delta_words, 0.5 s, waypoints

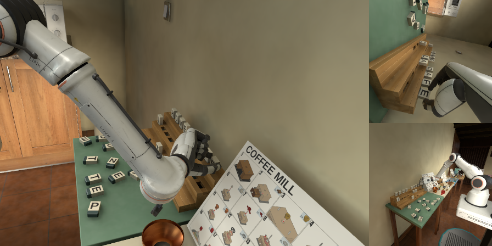R 122 484 702, 80 40 44, -42 -15 90, 15, tips 21 42 176, 22 94 178, 10 64 89, -15 61 79, -31 60 72. Base. Camera 620, 4 46 89, 100 -8 0

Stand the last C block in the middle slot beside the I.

R left 34 up 7 away 1 tipnear 5 ccw 4 open 3t500496500i500501500m500499508r500498505l500498504 B500500500
